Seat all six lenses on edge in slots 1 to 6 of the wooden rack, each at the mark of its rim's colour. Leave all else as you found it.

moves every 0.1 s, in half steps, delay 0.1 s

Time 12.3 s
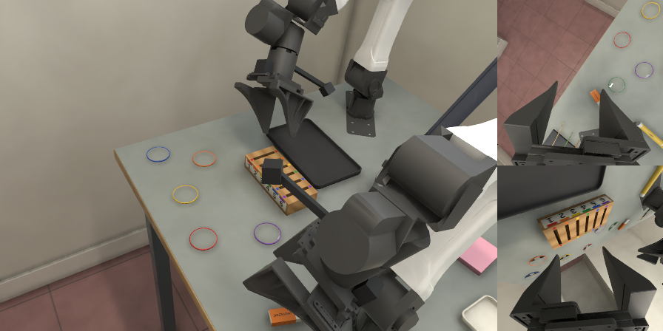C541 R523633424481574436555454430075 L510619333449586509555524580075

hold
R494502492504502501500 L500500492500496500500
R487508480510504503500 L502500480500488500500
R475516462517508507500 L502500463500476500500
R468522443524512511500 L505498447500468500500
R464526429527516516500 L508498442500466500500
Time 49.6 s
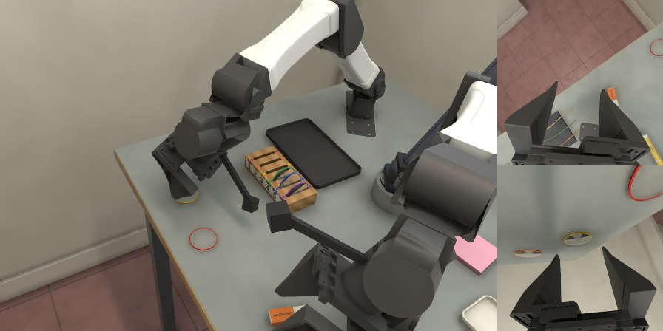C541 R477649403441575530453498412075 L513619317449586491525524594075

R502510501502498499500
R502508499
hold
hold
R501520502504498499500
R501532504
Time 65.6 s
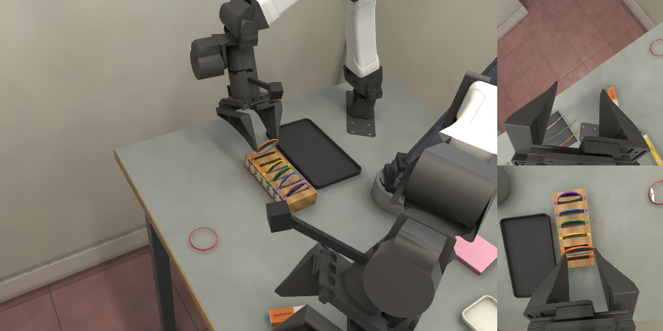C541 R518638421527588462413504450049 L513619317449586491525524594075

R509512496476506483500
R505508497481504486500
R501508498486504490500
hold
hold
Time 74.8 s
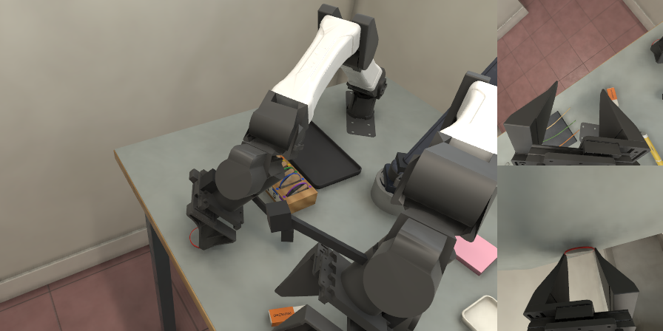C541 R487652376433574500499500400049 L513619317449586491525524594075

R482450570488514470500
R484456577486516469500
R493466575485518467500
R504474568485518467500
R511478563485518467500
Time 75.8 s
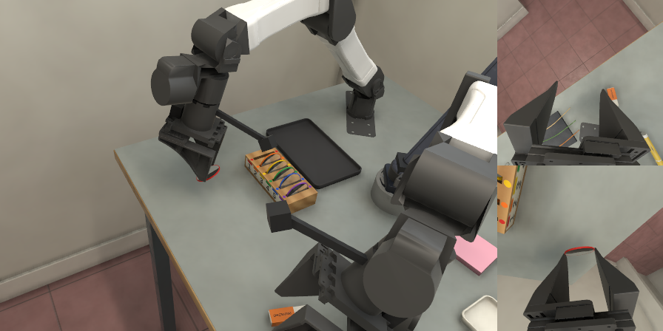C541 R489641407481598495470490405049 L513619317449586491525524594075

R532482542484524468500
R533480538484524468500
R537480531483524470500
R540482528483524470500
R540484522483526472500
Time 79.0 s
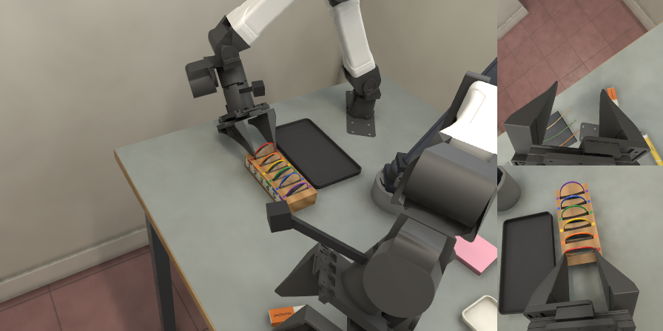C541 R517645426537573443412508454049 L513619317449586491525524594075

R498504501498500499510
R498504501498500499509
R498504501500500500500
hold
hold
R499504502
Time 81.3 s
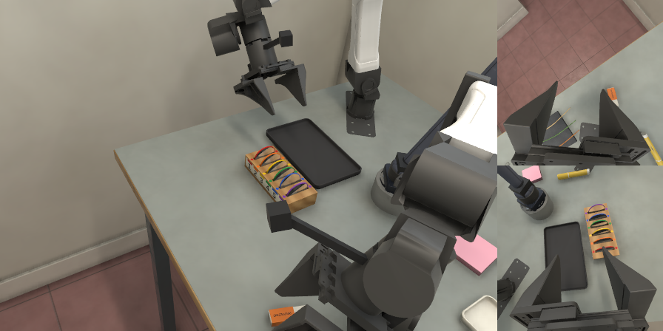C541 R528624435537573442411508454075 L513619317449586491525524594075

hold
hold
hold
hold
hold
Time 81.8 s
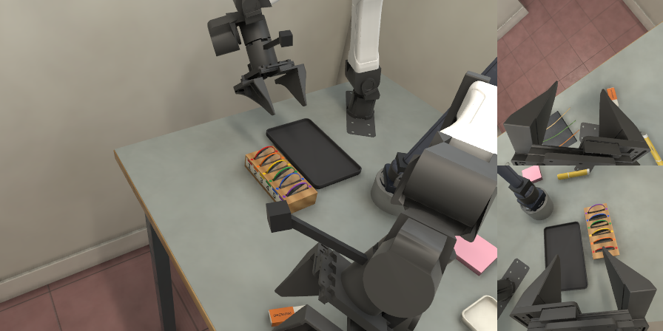C541 R528624435537573442411508454075 L513619317449586491525524594075

done
